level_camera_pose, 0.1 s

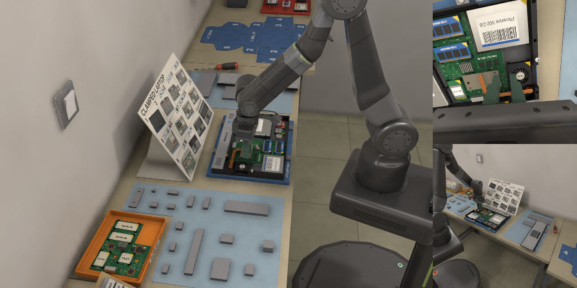R 75 881 1117, 0 100 0, -26 0 -97, 17. Base. Camera 1744, -1 60 80, 100 2 0
R519720529500600500474500403017 B500500500

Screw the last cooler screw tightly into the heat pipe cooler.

R520720525500600500517500402017
